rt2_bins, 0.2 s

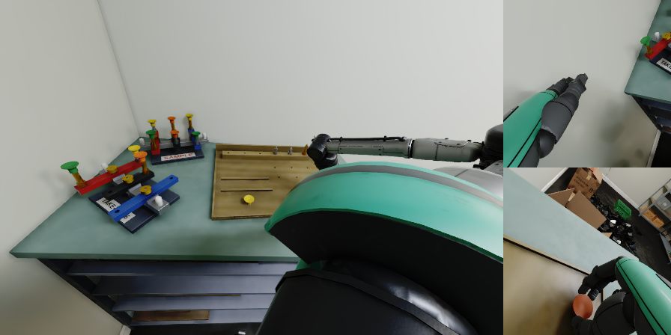R 87 -621 898, -3 -1 -100, -88 -47 3, 28, tips 15 25 124, 24 68 125, 6 68 125, -10 40 62, -21 40 56. L 392 126 1190, 0 1 -100, -100 0 0, 29, tips 55 -104 74, 27 -143 97, 4 -154 102, -18 -145 97, -39 -120 89. Base. Head -55 31. Camera 110 -74 1305, 42 -70 -58, -81 -57 11

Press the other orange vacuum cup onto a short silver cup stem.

0 130 127 132 128 128 130 220 129 129 128 128 128 128 128 128 128 128 129 127 128 128 127 128 128 128 128 128 128 177 128 128 128 128 128 128 128 128 128 128 128 128 128 128 128 128 128 128 128 128
